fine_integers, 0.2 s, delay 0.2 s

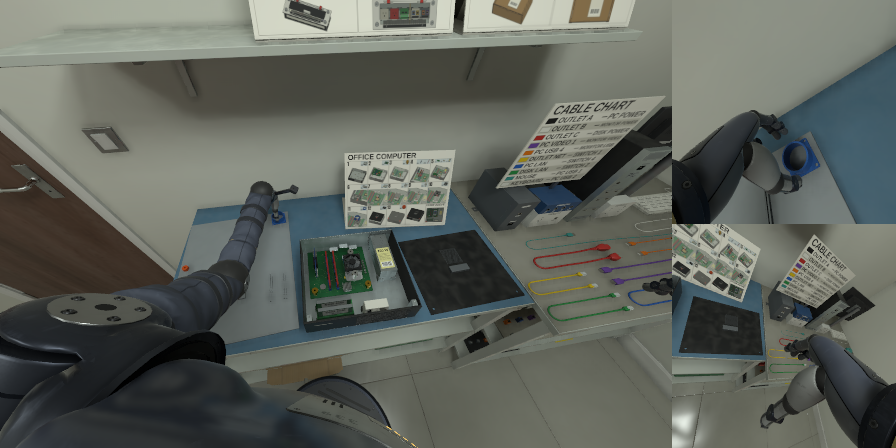R 410 -410 374, 0 0 -100, 100 0 0, 96, tips 15 -12 123, 21 106 124, 4 106 125, -13 107 122, -28 104 102. L 629 495 55, 0 0 -100, -80 -60 0, 67, tips 15 -6 124, 24 -88 126, 7 -88 125, -10 -40 66, -21 -39 60. Base. Camera 122 28 727, 60 24 -76, 37 -93 0
40993,-40955,37419,22215,22212,-4,9600,1495,-1205,12306,2111,10565,12424,395,10633,12532,-1254,10669,12163,-2815,10436,10223,62899,49514,5457,-28113,14014,10,6709,1457,-566,12434,2382,-8791,12575,655,-8759,12501,-977,-4016,6594,-2142,-3905,5979,0,0,0

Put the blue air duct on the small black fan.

40992,-40954,37417,22214,22214,-6,9600,1492,-1200,12307,2112,10562,12425,393,10631,12533,-1256,10666,12164,-2816,10434,10224,62922,49455,5230,-28072,14036,28,6504,1557,-866,12434,2381,-8808,12575,653,-8745,12500,-981,-4029,6570,-2083,-3900,5916,2,1,-3
